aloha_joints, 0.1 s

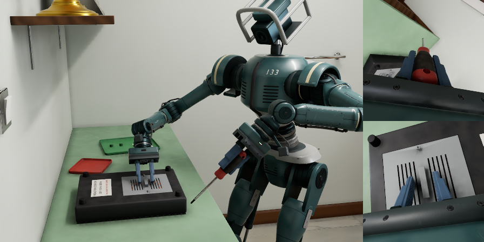R joints 37 44 -46 91 -102 56 -35, 535 -169 79, 33 58 -74, 87 -50 0, 36. L joints 72 66 -68 105 -102 52 126, 565 265 261, 61 -36 -70, 77 7 63, 31. Torso joints 414. Base. Camera 1336 992 659, -62 -74 -25, -77 64 -1
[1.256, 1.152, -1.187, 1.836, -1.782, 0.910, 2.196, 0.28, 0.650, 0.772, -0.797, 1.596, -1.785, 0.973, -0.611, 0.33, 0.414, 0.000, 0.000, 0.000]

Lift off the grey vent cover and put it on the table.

[1.256, 1.153, -1.187, 1.837, -1.782, 0.910, 2.196, 0.00, 0.650, 0.772, -0.797, 1.596, -1.785, 0.973, -0.611, 0.00, 0.414, 0.000, 0.000, 0.000]
